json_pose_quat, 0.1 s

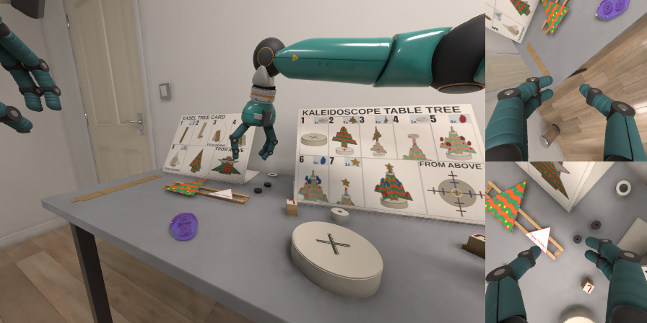R 635 -144 132, 34 6 -94, 14 -99 -2, 68, tips 0 -48 146, 12 37 147, -12 37 147. L 487 222 231, 55 -3 -84, -83 -13 -54, 40, tips 0 29 146, 12 -28 147, -12 -28 146. Base. Camera 190 -20 206, 96 -21 -21, -21 -98 0
{"right": {"position": [0.635, -0.144, 0.132], "rotation": [0.021, -0.982, -0.067, -0.177], "gripper": 0.068, "thumb": [0.000, -0.048, 0.146], "index": [0.012, 0.037, 0.147], "middle": [-0.012, 0.037, 0.147]}, "left": {"position": [0.487, 0.222, 0.231], "rotation": [0.179, -0.718, 0.636, -0.222], "gripper": 0.040, "thumb": [0.000, 0.029, 0.146], "index": [0.012, -0.028, 0.147], "middle": [-0.012, -0.028, 0.146]}, "base": [0.000, 0.000, 0.000]}

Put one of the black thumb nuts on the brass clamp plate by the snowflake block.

{"right": {"position": [0.639, -0.151, 0.117], "rotation": [0.031, -0.987, 0.017, -0.155], "gripper": 0.050, "thumb": [0.000, -0.039, 0.146], "index": [0.012, 0.026, 0.147], "middle": [-0.012, 0.026, 0.147]}, "left": {"gripper": 0.041, "thumb": [0.000, 0.029, 0.145], "index": [0.012, -0.029, 0.147]}}
